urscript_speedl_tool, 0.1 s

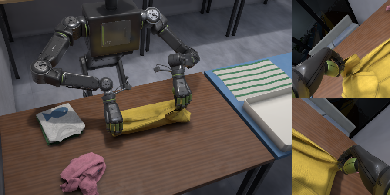R -70 1075 932, 6 99 -13, 35 -14 -93, 0, tips 15 41 123, 21 56 125, 4 54 125, -13 51 121, -27 53 110. L 211 1009 1043, 4 99 -16, -25 16 95, 0, tips 16 -43 122, 21 -57 124, 4 -56 124, -12 -54 122, -27 -56 109. Base. Camera 1138, 4 68 74, 100 -6 0

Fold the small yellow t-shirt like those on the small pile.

speedl(in_tool([-0.003, -0.018, -0.014, -0.06, 0.01, 0.00]), a=5) # right
rq_move(255) # right
set_thumb([0.000, 0.000, 0.000]) # right
set_index([0.000, 0.000, 0.000]) # right
set_middle([0.000, 0.000, 0.000]) # right
set_ring([0.000, 0.000, 0.000]) # right
set_little([0.000, 0.000, 0.000]) # right
speedl(in_tool([0.000, 0.049, -0.019, 0.09, -0.03, -0.19]), a=5) # left
rq_move(255) # left
set_thumb([0.000, 0.000, 0.000]) # left
set_index([0.000, 0.000, 0.000]) # left
set_middle([0.000, 0.000, 0.000]) # left
set_ring([0.000, 0.000, 0.000]) # left
set_little([0.000, 0.000, 0.000]) # left
set_base([0.000, 0.000, 0.00])
